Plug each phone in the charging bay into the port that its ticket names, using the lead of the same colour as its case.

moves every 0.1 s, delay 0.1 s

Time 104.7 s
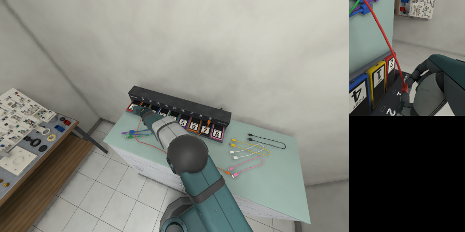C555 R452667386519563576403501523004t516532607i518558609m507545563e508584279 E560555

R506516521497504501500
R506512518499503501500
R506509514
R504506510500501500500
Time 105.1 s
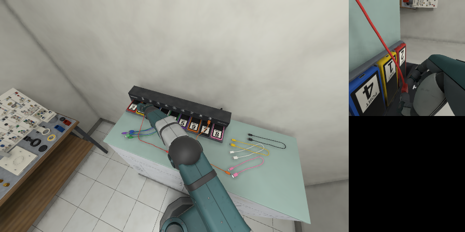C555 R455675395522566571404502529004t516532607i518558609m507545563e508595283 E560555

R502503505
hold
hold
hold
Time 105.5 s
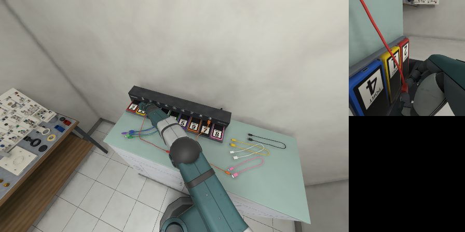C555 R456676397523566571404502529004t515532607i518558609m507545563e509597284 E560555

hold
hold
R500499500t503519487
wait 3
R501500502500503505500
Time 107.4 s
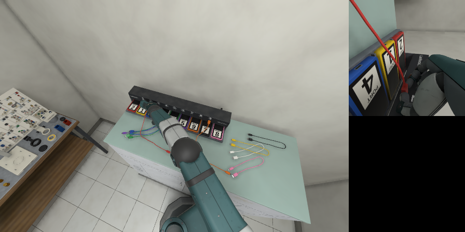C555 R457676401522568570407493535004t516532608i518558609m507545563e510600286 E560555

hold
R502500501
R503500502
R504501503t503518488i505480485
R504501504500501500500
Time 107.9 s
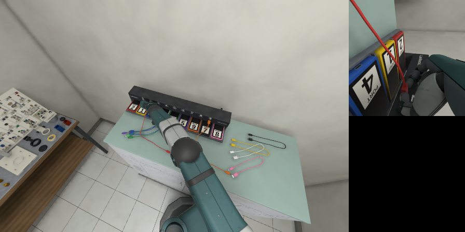C555 R458676401522568570407493536004t516532608i518558609m507545563e510600285 E560555

R504501505
R505501506
R505502507
R505502508
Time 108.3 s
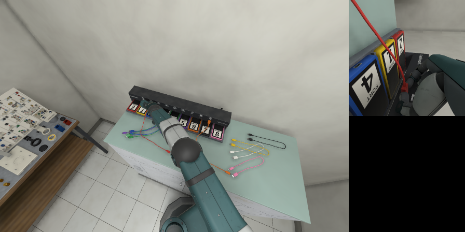C555 R458676402522568570407493536005t518532607i518559608m507545563e510601286 E560555

R505502508
R505502509t502518489i504480488
R504502507500501501500
hold
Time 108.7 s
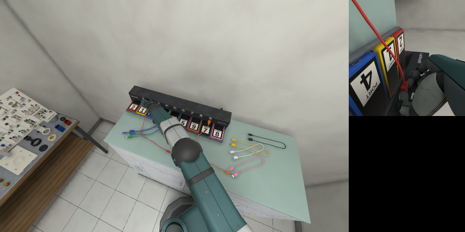C555 R459676403522568570407493536005t519532607i519559608m507545563e511603287 E560555

hold
R503502502
R502502500t500514493i502484491
Rt500505498i501494498
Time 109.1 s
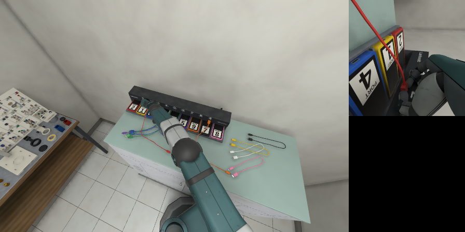C555 R459676403522568570407493536004t519533607i519559608m507545563e511602286 E560555

Rt500499500i499501500
Rt500496500i499503500
R501502501t500494501i499505500
Rt499494501i499507499m500499505
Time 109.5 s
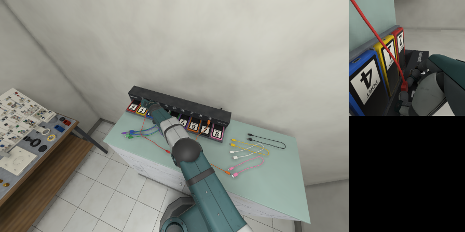C555 R459676403522568570407492537008t519530607i519562608m507545563e510602286 E560555

Rt499499500m500498507
R499499498t499501499i499502499m500498507
R499498497i499499500m500500506
R497490491500499500500
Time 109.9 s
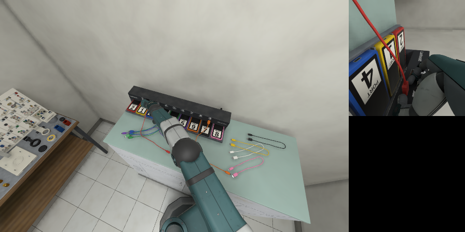C555 R459676402522568570407492537012t518528607i518567607m507543570e510602286 E560555

R494479484500498499500m500501503
R493473480500498499500
R495474482500498500500
R498484490
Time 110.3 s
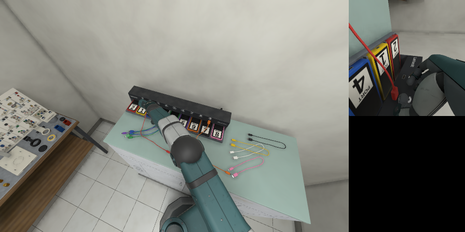C555 R456668396520568571406493534012t518528606i517566608m507544574e510588282 E560555

hold
R500500500
hold
hold
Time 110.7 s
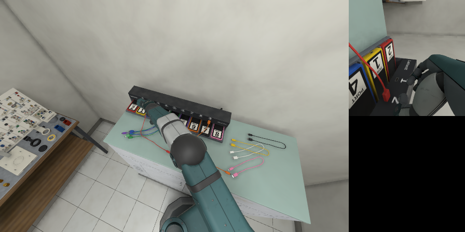C555 R456665394520568571406493533012t518528606i517566608m507544574e510586281 E560555

Rt512504503i499506504m499499504
Rt535523500i498529511m498509530
Rt545541489i505562500m496551551
Rt534554475i508564486m498596530
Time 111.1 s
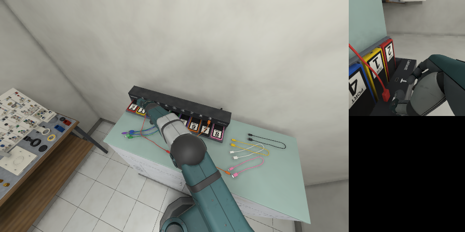C555 R456665394520568571406493533011t543540610i515586618m505546596e510586281 E560555

Rt507554467i510542480m500593497
Rt489539474i506516487
Rt488519486m501518487
Rt493504499i502497503m500500501
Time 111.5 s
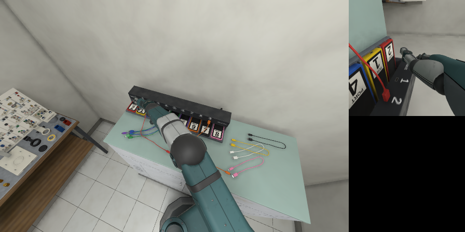C555 R456665394520568571406493533028t561601575i526641599m504646608e510586281 E560555

Rt496493510i503491509m500452520
Rt491485517i502478518m501403499
Rt482480517i502474517m501406457
Rt481483512m501446442
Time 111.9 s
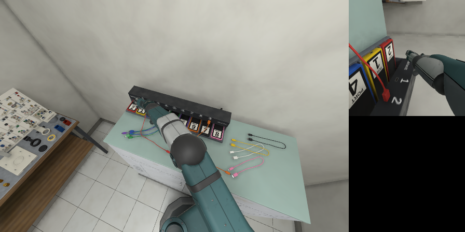C555 R456665394520568571406493533000t551592588i529626613m505569619e510586281 E560555

Rt486491504i500490505
Rt492497499i500496502m500499488
Rt496497501m500500493
R502500498t500498501m500501495
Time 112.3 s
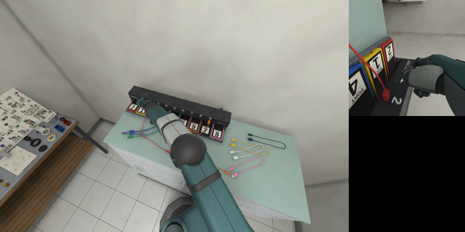C555 R456665394520568571406493533000t533580594i529611621m505539568e510586281 E560555

R514500491498502501500t500498501
R528499483496505503500
R542498475495508504500
R552498469494510505500
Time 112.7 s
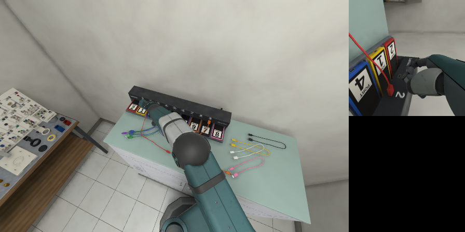C555 R463665389521571567408491538000t532578595i529610621m506540564e514576279 E560555

R556498467493511505500
R557499467493511505500
R557499467493512505500
R558499466493513506500
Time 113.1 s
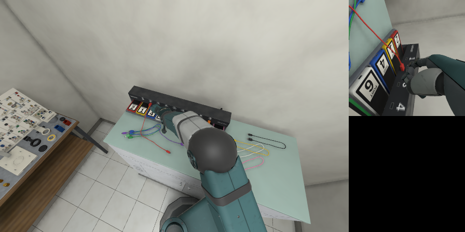C555 R486665375525578557416488552000t532578595i529610621m506540564e523561273 E560555

R559499467493513506500
R559499467493514505500
R559499467494514505500
R559499467494515506500
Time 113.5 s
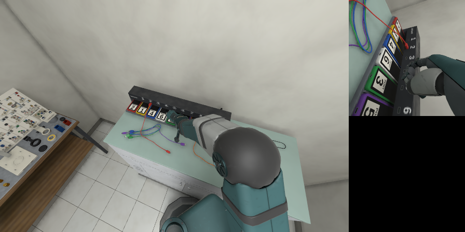C555 R509665360528585545428487569000t532578595i529610621m506540564e533551266 E560555

R559499466494516506500
R559498466494517506500
R559499466495518506500
R560499466495518506500
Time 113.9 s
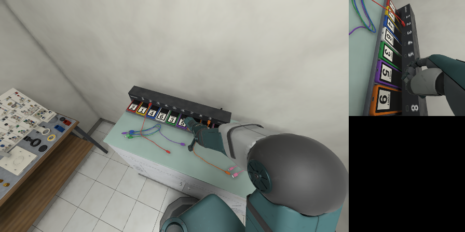C555 R532664345528591532448487584000t532578595i529610621m506540564e543543258 E560555

R560499467496519506500
R560499467496520506500
R560499466496521506500
R561499465496522507500
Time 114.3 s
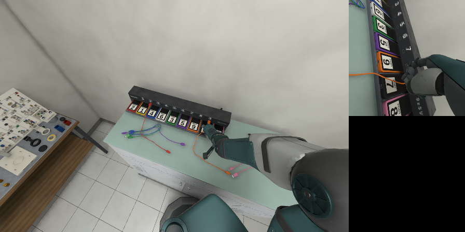C555 R556664330526595519474488596000t532578595i529610621m506540564e551538250 E560555

R560499465497523507500
R561499464497523506500
R561499464498524506500
R561498464498525506500
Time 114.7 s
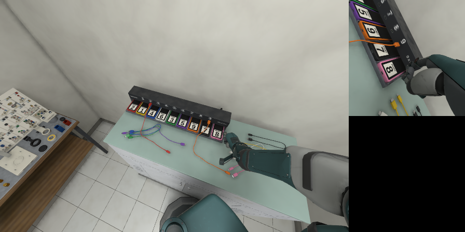C555 R579664315520598508507491599000t532578595i529610621m506540564e559536243 E560555

R561498463499525506500
R561499463499525506500
R561499463499526506500
R561499462500526506500
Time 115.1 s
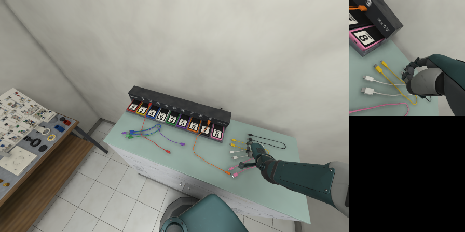C555 R602663300512599501543494590000t532578595i529610621m506540564e565534236 E560555

R560499461500526506500
R558499462500524506500
R549499468500520504500
R537499476501514503500
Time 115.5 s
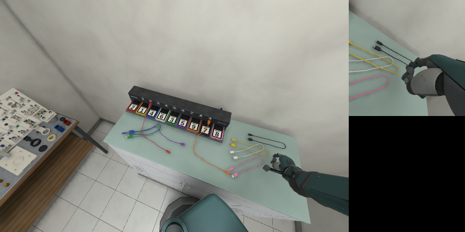C555 R624663286502600500572499569000t532578595i529610621m506540564e572535232 E560555

R522499486500508501500
R510499493500503500500
hold
hold
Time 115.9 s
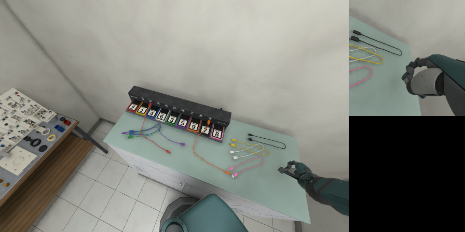C555 R631663281500600500579500562000t532578595i529610621m506540564e574535231 E560555

hold
hold
hold
R501501500
hold
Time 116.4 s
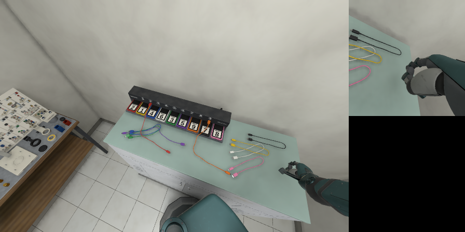C555 R631663281500600500579500562000t532578595i529610621m506540564e574535231 E560555

hold
hold
hold
B499500495
B498500485
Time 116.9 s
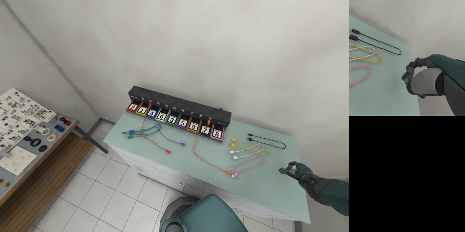C555 R632663281500600500579500562000t532578595i529610621m506540564e574535231 E560555

B496500473
B494500463
R500500499 B492500453
R500500499 B490500444
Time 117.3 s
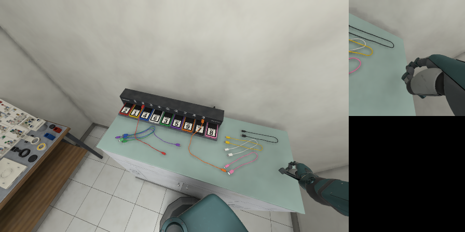C555 R632663281500600500579500562000t532578595i529610621m506540564e574536231 E560555

B489501436
B488501430
R501500499 B487501425
B487501422
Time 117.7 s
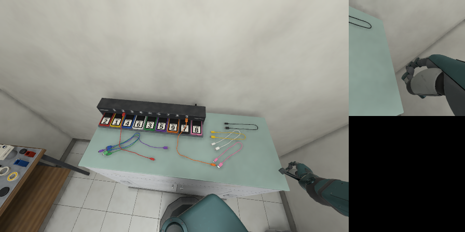C555 R632663281500600500579500562000t532578595i529610621m506540564e574536231 E560555

R500499499 B486501420
B486501419
B486501420
B487501422
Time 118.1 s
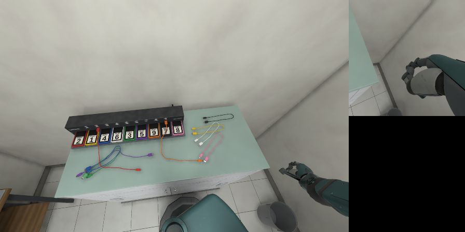C555 R632663281500600500579500562000t532578595i529610621m506540564e574535231 E560555

B488501427
B489501433
B490501440
R500500500 B491501447
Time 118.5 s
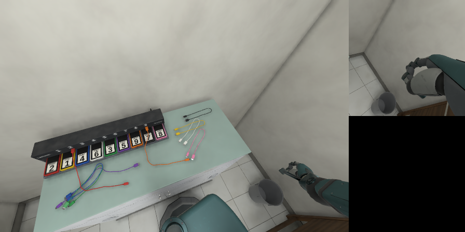C555 R632663281500600500579500562000t532578595i529610621m506540564e574535231 E560555

B492501457
B494500467
R500500500 B496500478
R500500501 B498500488
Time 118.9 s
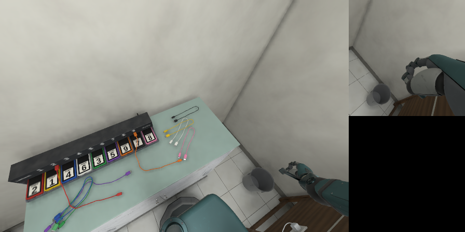C555 R632663281500600500579500562000t532578595i529610621m506540564e575535231 E560555

R499500501 B495500496
B485500500
B469500501
B455500502
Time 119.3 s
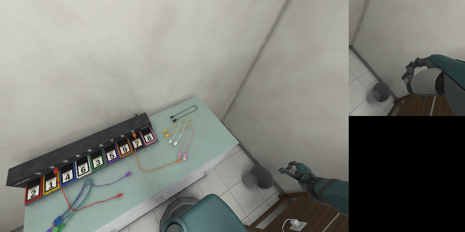C555 R631663281500600500579501562000t532578595i529610621m506540564e573535230 E560555

B446500502
B442500501
B443500501
B450500500
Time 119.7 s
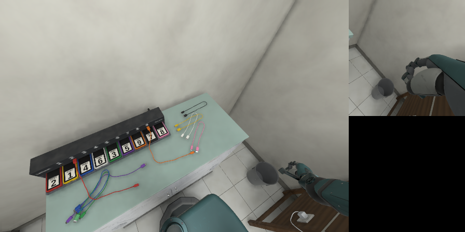C555 R632663281500600500579500562000t532578595i529610621m506540564e574535231 E560555

B460500500
R502501501 B474500500
B489500501
B500500506
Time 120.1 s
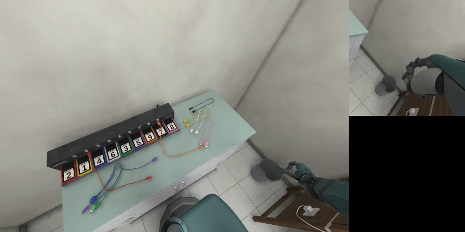C555 R632662281500600500579500562000t532578595i529610621m506540564e575535232 E560555

B504500515
B505500527
B507500537
B509500547
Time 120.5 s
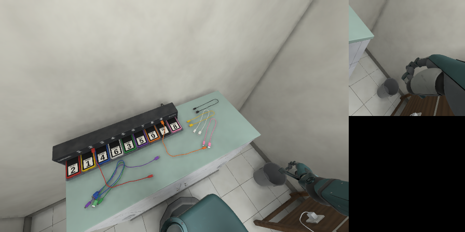C555 R632663281500600500579500562000t532578595i529610621m506540564e575536232 E560555

R501501501 B510501556
R500501501 B511501564
B512501570
R499499500 B513501574
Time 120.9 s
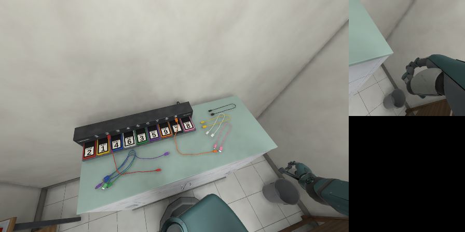C555 R631663281500600500579500562000t532578595i529610621m506540564e574536231 E560555

B514501578
B514501580
B514501581
B514501580
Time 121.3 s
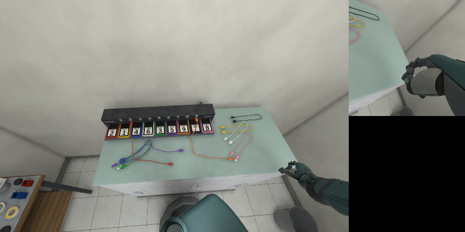C555 R631663281500600500579500562000t532578595i529610621m506540564e574535231 E560555

B514501578
B513501575
B512501569
B510501561
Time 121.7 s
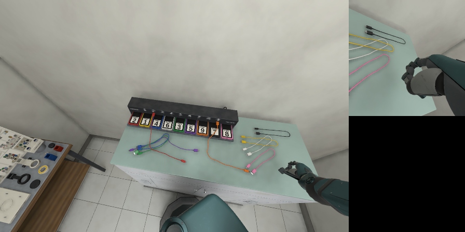C555 R631663281500600500579500562000t532578595i529610621m506540564e574535231 E560555

B509501554
B508501545
B506501535
B504501524
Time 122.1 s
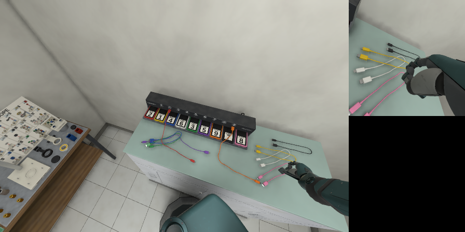C555 R631663281500600500579500562000t532578595i529610621m506540564e574535231 E560555

R500500499 B502501514
hold
hold
hold
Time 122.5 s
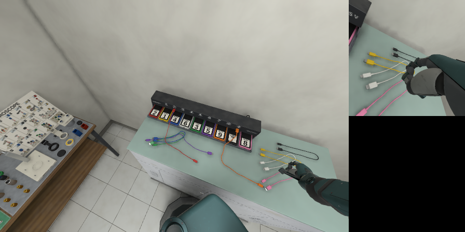C555 R631663281500600500579500562000t532578595i529610621m506540564e574536231 E560555

R486502505501497499500 B500500500
R471504512501493499500
R458505519501489498500
R451506525502486498500
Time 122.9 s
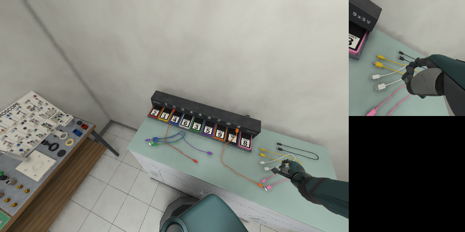C555 R621664285502600501572498569000t532578595i529610621m506540564e571535233 E560555

R449507532503484498500
R451507538503483498500
R450507540503483499500
R449507538503484499500
